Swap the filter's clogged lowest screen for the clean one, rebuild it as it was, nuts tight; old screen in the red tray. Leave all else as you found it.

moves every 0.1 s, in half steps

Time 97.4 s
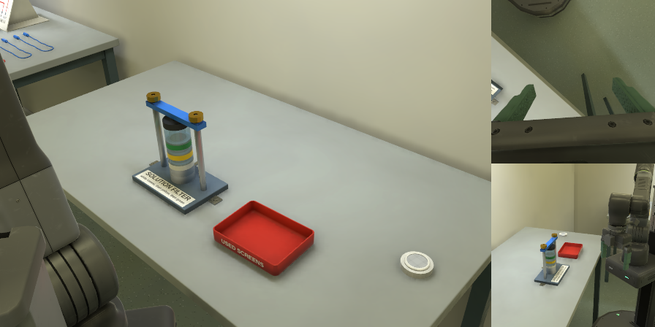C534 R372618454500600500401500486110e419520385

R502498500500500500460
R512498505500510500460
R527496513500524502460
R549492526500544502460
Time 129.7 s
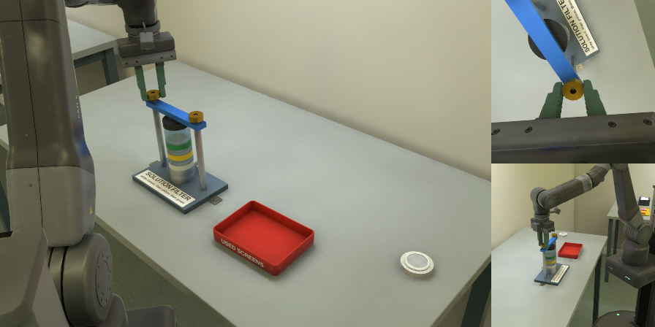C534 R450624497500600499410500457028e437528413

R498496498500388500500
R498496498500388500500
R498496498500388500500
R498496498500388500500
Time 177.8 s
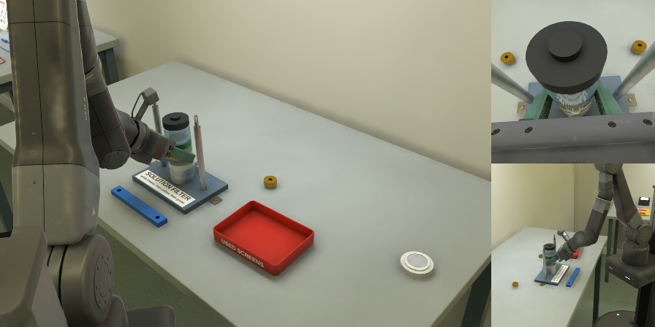C534 R464653486554564554571499430055e439531420

R494474498
R480474495
R464480492
R444486493
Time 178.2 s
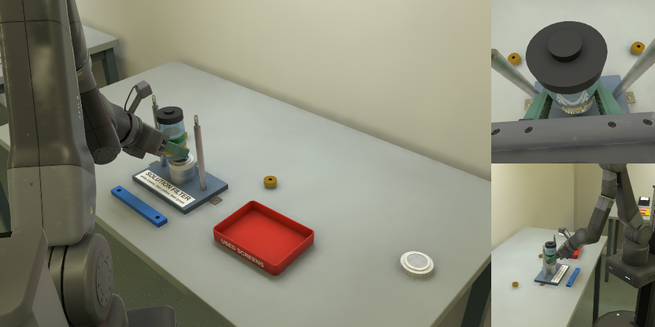C534 R460649485554564554571499430055e436529415

R428490495
R418496500
R418502508
R419510516
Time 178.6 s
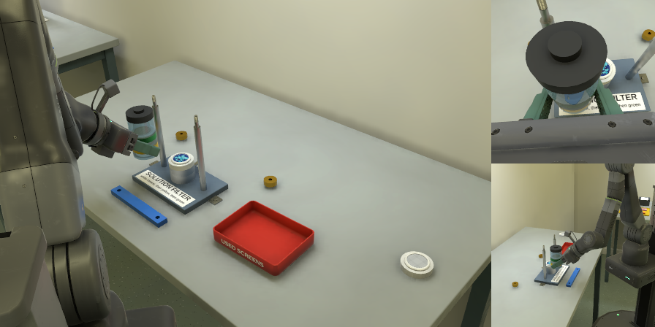C534 R443648486554564554571499429055e424530415

R421516524
R426522533
R434528539
R442532543
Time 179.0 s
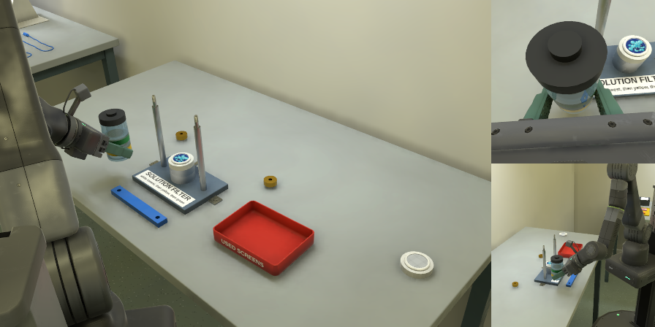C534 R427653493554564554571499429055e413536421

R452536540
R467540529
R481544515
R494538506
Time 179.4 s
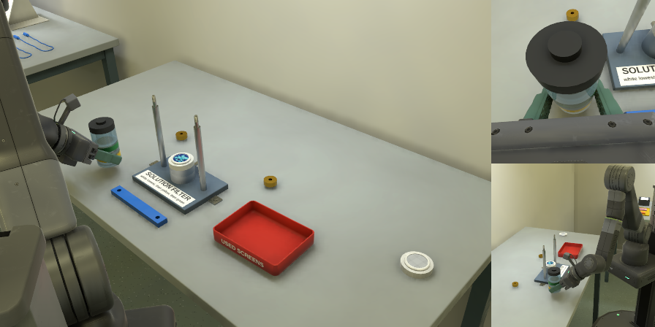C534 R419662499555564554571499429055e406545429

R500528500
R502520498
R502516498500500500521
R502508498
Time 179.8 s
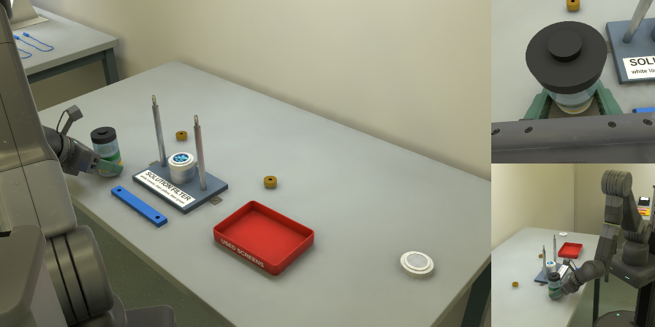C534 R419668500554564554571499430055e404548433

hold
hold
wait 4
R502500500
hold
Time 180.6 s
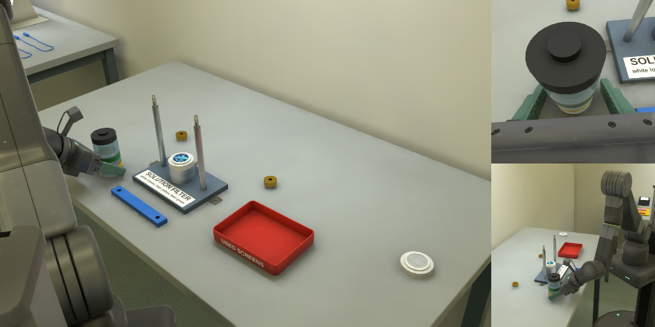C534 R419668500554564554571499430076e404549433

hold
hold
R491484486
R477470473
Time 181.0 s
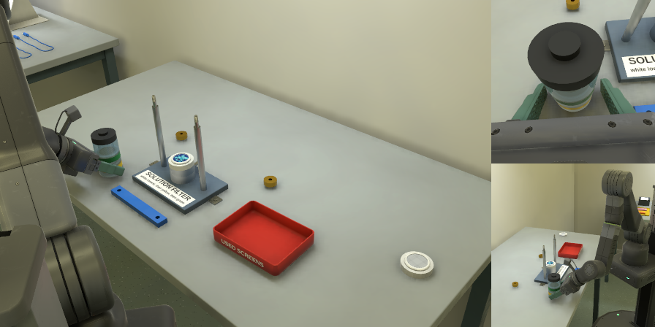C534 R418666498554564554571499430076e404548432

R464452458
R458442448500502500497
R481444441500502502500
R513456441498500502500
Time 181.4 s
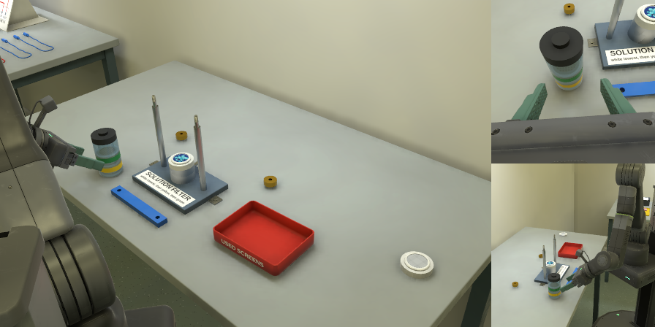C534 R412655487554565554571500429076e402539420

R555464440498500502500
R585470442496500504500
R604472453496500506500
R610470465496500504500
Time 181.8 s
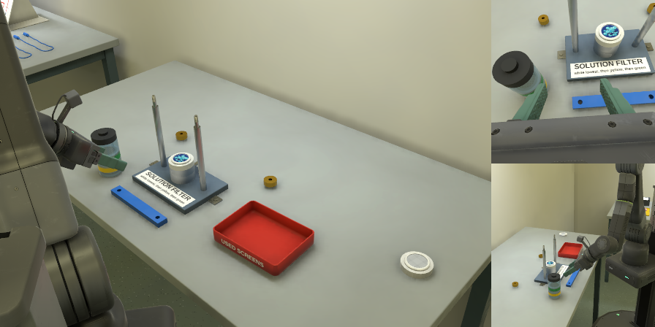C534 R431649476552568552571500430073e414529410

R613470483496500504500
R610474497496500504500
R598488510
R577500520498500502500
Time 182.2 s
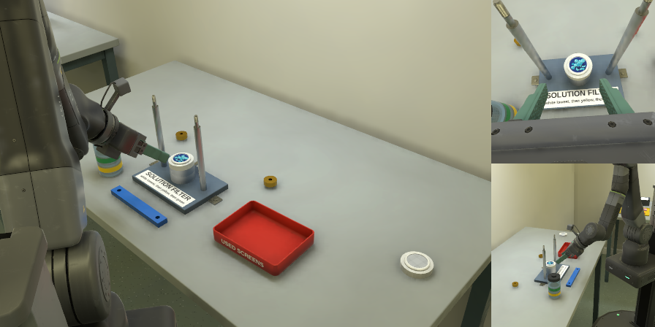C534 R452645477550570550571500430073e431524405

R551510522
R527514515
R510512506
hold
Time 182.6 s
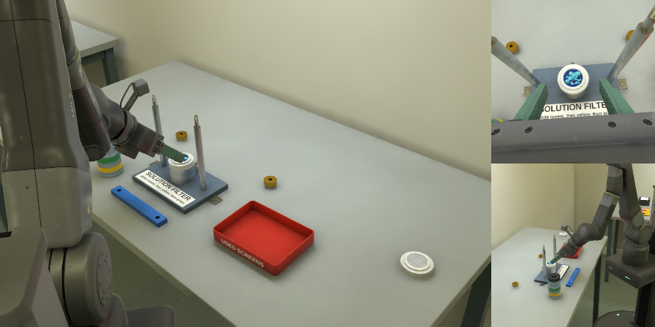C534 R458648480550571550571500430073e435526409

hold
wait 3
R498498500
hold
hold
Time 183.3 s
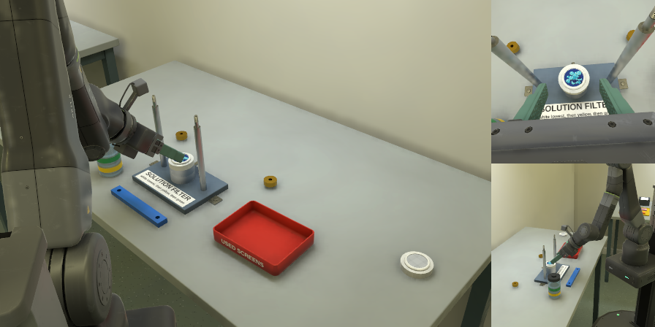C534 R458647480550571550571500430073e435526409

hold
R510512506
R517524515
R523534521
R523532521
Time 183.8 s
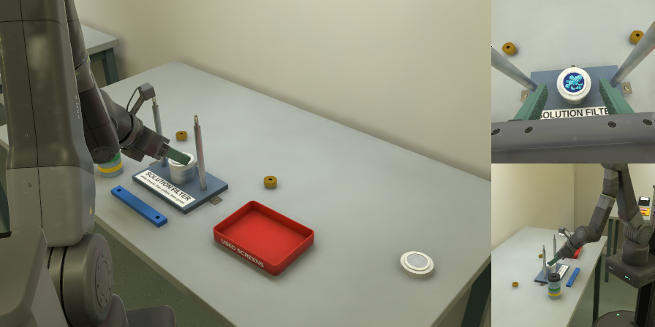C534 R461652483550571550571500430073e438529415

R519526515
R512516511
R506508504
hold
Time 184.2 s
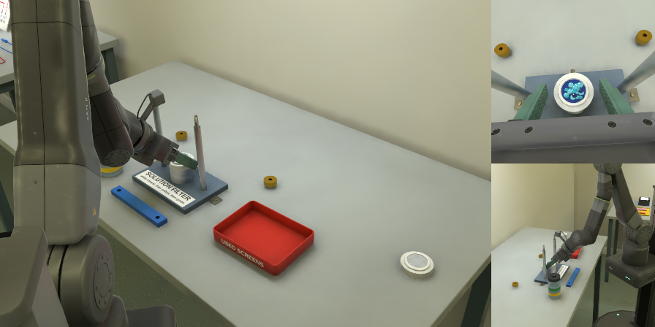C534 R464656486550571550571500430073e440532420

hold
R500498498500500500460
R500498498500500500460
R500498498500500500460
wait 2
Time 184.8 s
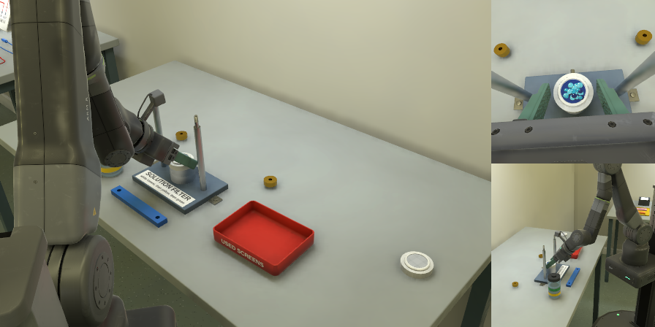C534 R464656486550571550571500430055e440532420

R500498498500500500460
R500498498500500500490
R500498498500500500490
R500498498500500500490
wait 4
R498482494500502500500
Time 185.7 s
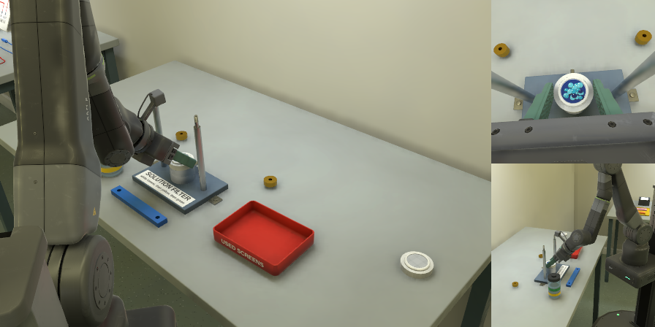C534 R464656485550571550571500430055e440532420

R497466484500506500500
R494468452502514500500
R496482420502526498500
R505492390500538498500
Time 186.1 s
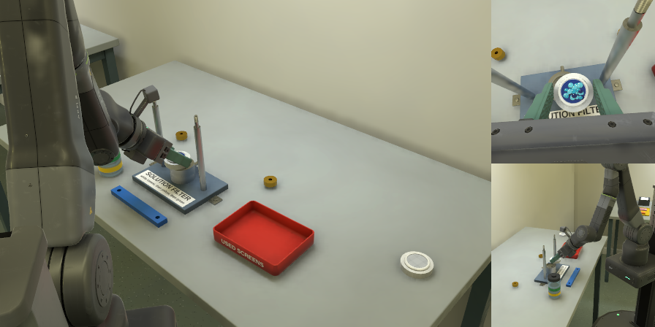C534 R463651476555570545563500423055e436527412

R522496373498546500500
R550496374498550500500
R577496387500554500500
R602498407500552500500
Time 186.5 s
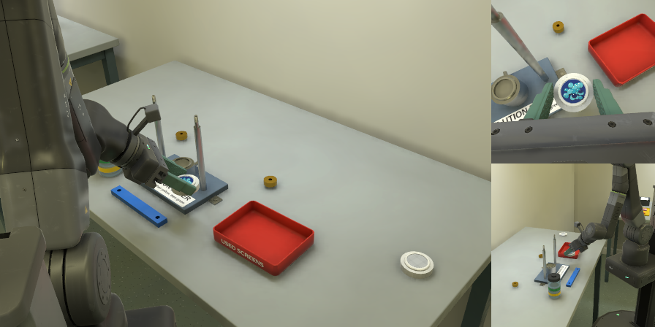C534 R473650451567571523532500405055e435524405

R616496423498548500500
R619496433498544498500
R615498441500542498500
R596510452500536498500
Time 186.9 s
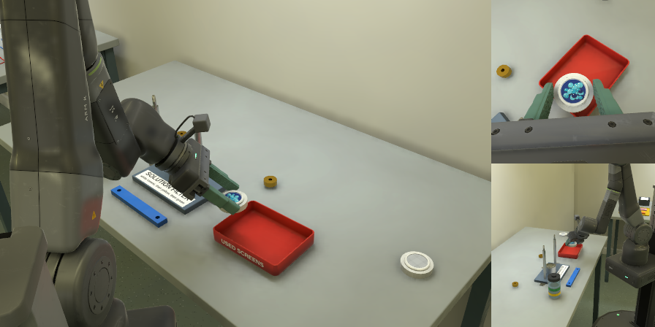C534 R497649436570571500500500400055e447524404

R574524463500526498500
R543532478500516498500
R516532491
R502520498
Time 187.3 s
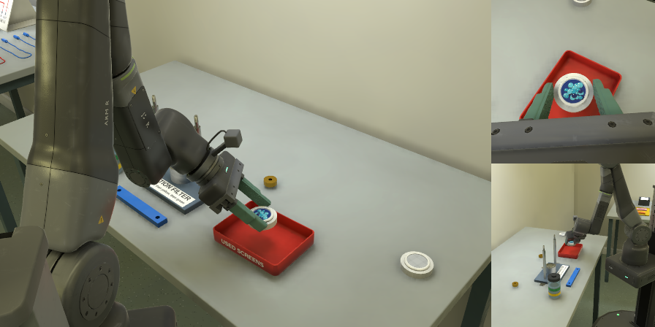C534 R507655431570570490486500401055e456528411

hold
hold
hold
R510516506
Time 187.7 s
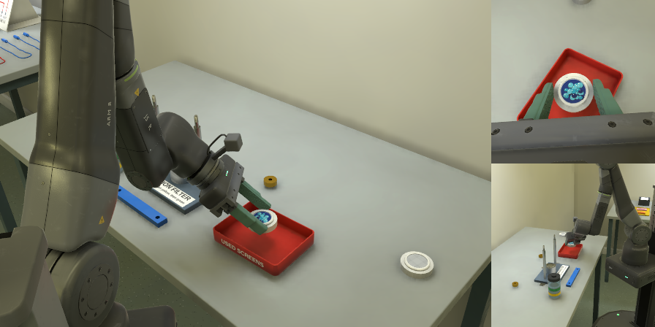C534 R508657431570570490487500401055e456529412

R518532511500500502500
R516542509
R506542502
R500534500
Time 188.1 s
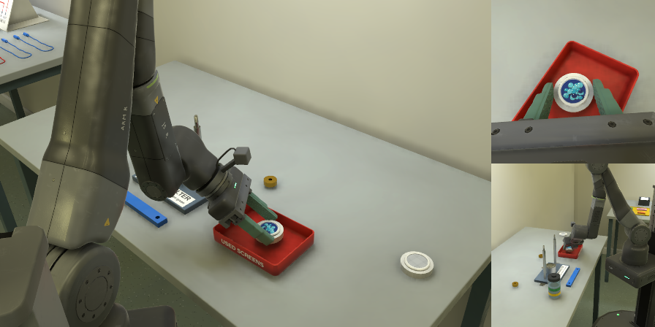C534 R510666433570571490487499401055e463535420

R498522500500500500512
R498510498
hold
hold
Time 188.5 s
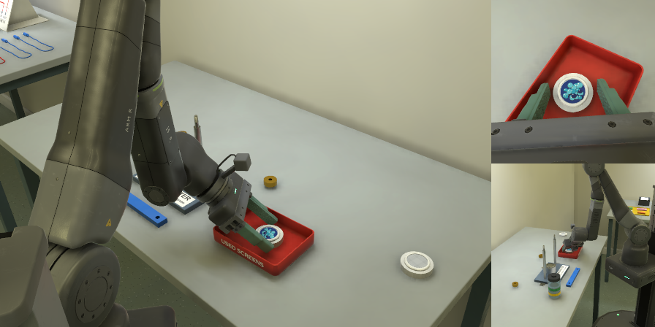C534 R510668433570571490486499401067e465537423

hold
hold
R498480500
R500460498
R506442494
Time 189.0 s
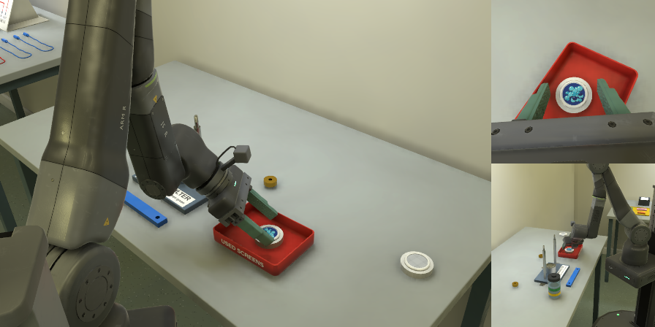C534 R511662433570571490487499401067e462534419

R518440491500500498507
R545458482500502498500
R571480473500504500500
R594494464
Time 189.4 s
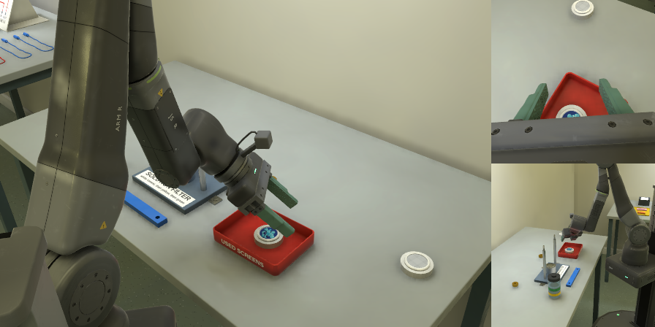C534 R522655429569571489485499401074e464529408

R604500459500502500500
R608502459500504498500
R606502459
R604500459500502500500
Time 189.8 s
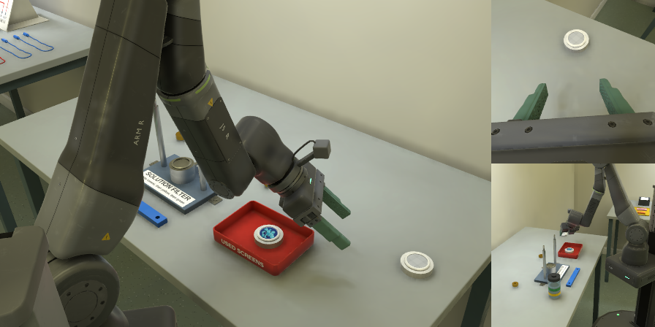C534 R546655420569571487483499401074e479531401

R600502460502504500500
R588510468
R569516477
R545518486
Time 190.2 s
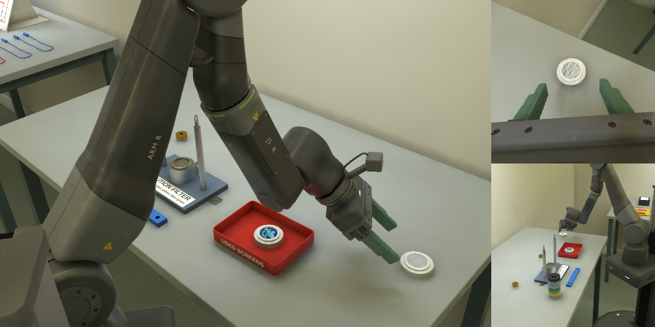C534 R564658413569571487481500402074e491535396

R526516493
R510510496
hold
R498498500
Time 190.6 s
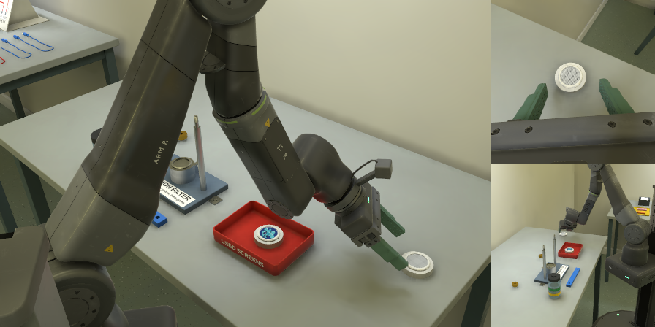C534 R566660413569571487481500402074e495537396

hold
R500500500
R512510501
R526520501
R534530500
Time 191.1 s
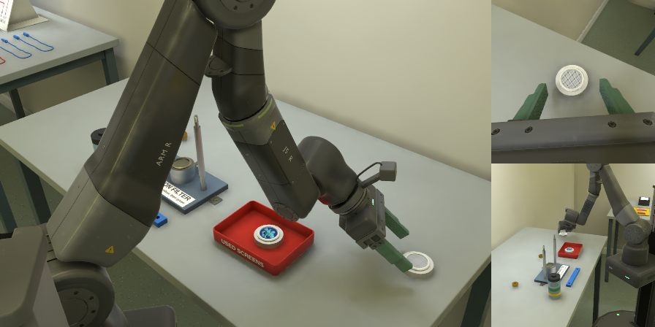C534 R569662413569571487481500402074e498539396

R532532497
R524526497
R516516497
R506508496
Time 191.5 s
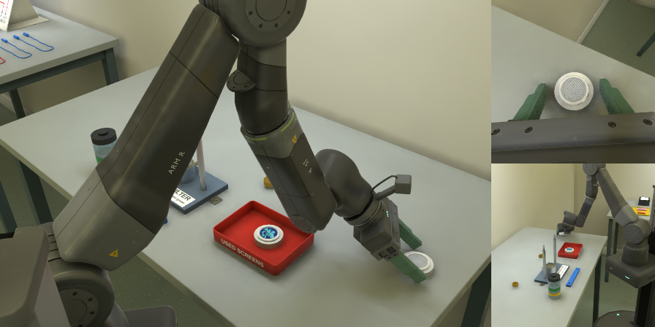C534 R575668412569571487481500402074e504544397

hold
R498498500
R498498500498500500460
R498498500498500500460
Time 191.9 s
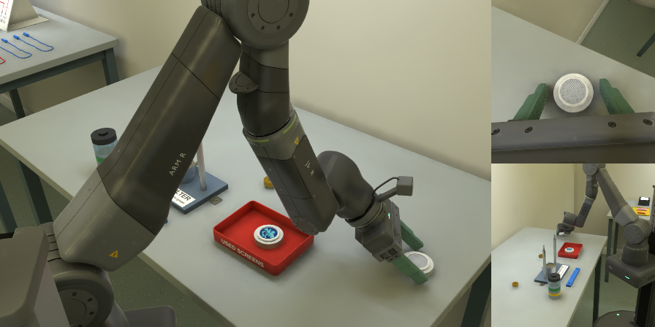C534 R575669412569571487481500402074e505545397

R498498500500500500460
hold
R498500500500500498460
R498500500500500498460
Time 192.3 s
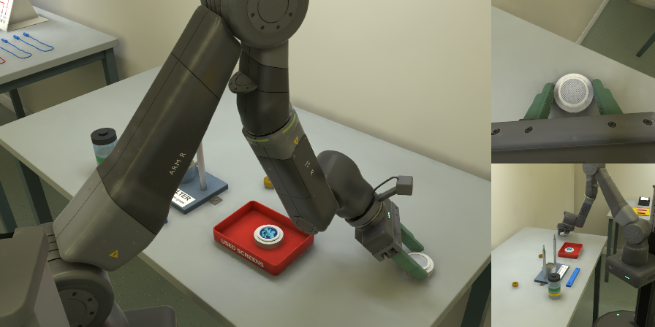C534 R575668412569571486481500402055e505545397

R498500500500500500490
R498500500500500500490
R498500500500500500490
hold
hold
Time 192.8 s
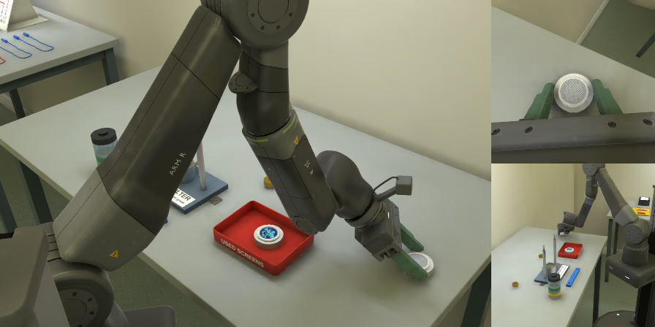C534 R575668412569571486481499402055e505545397

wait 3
R498480500
R492458502
R474442509500496500500
R449444516500490500500
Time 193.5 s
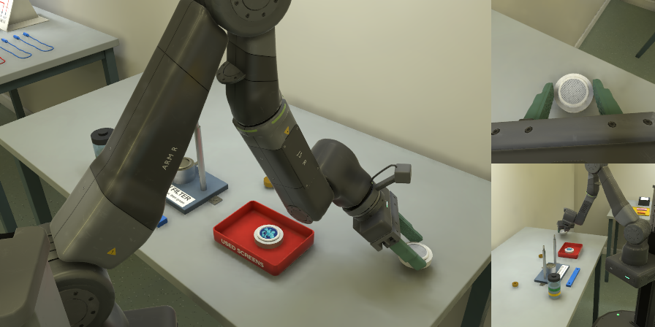C534 R573661413569571487482500402055e498539396

R419460524500484500500
R394480531500480500500
R384488535500478500500
R382490537500478500500
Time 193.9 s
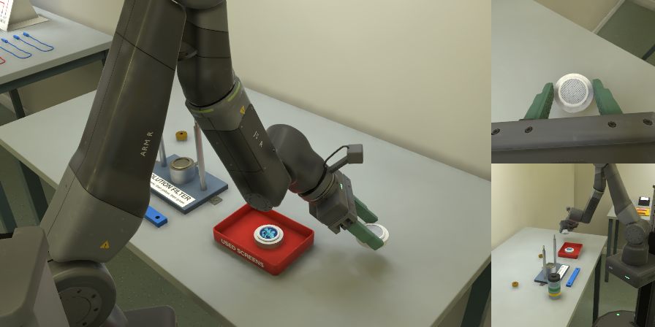C534 R552655419571571497496499400055e485531394

R382492537500478500500
R382492537500476500500
R380492539500476500500
R380492539502478502500
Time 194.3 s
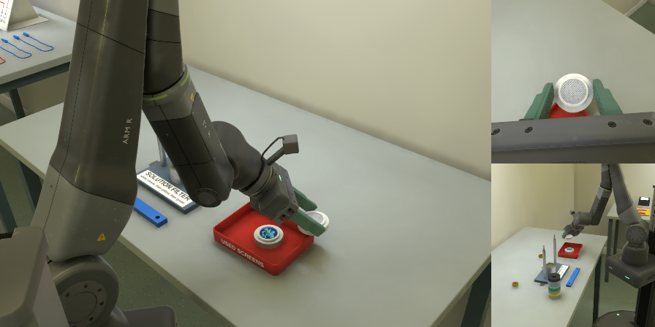C534 R527654427571570509513499401055e472526396

R380492537502478502500
R380490537500476500500
R380490539500476500500
R380492539500476500500
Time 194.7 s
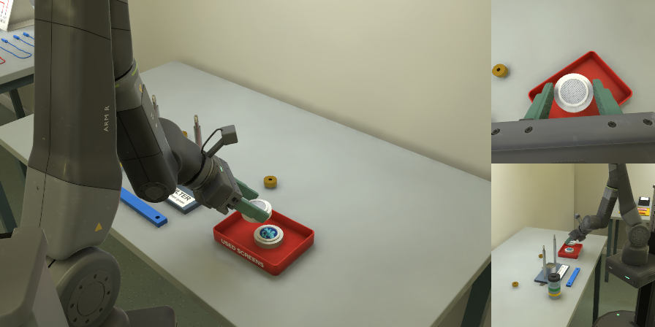C534 R502652435568571520529500404055e458523398

R380492539500476500500
R382490545500476500500
R391490561500476502500
R402494578500474502500
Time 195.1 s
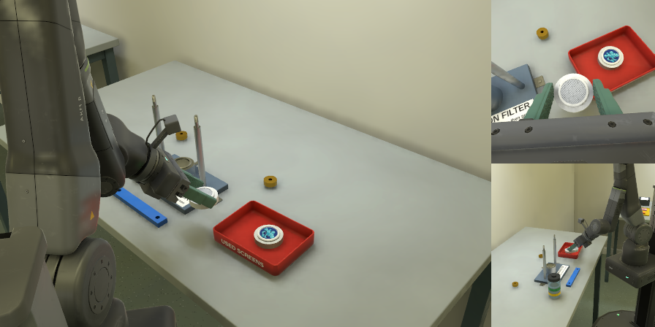C534 R477650445563571532546499411055e442522400

R424496597500472500500
R447496610500472500500
R469496617502474502500
R485498615502476502500
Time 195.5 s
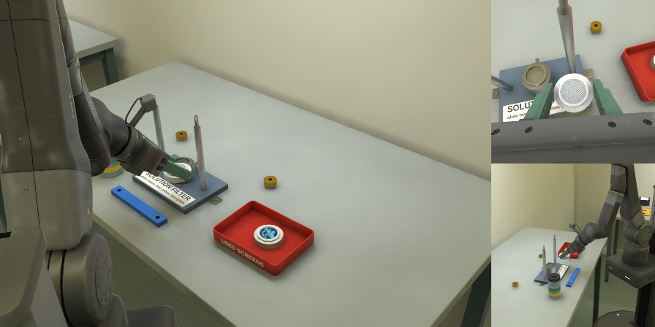C534 R464649468556571543562499422055e437525406

R495504602500480500500
R498510580500486500500
R500518546502492500500
R499522520502496500500
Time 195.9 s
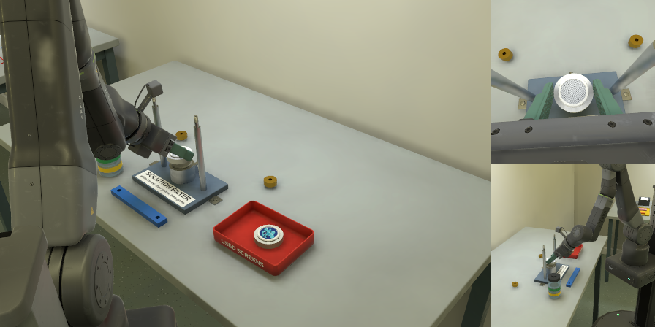C534 R463652485550571549570499429055e439529416

R500514504
hold
hold
hold
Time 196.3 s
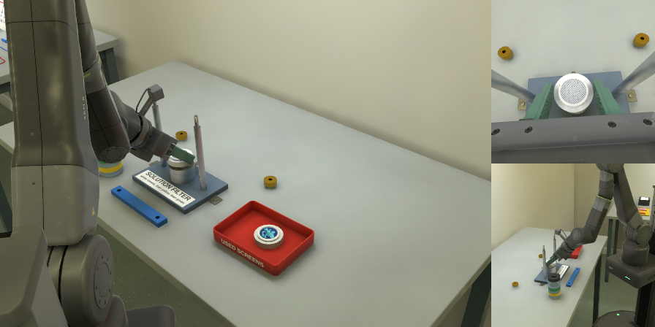C534 R463654486550571550571500429055e439530418

R502504498
R502510498
R502512500
R500510500
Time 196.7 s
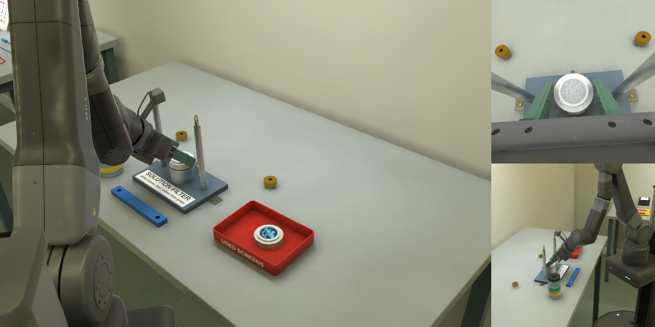C534 R464656486550571550571500429055e440531420

R500506498
hold
hold
R500498498500500500500
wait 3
R500498500500500500519
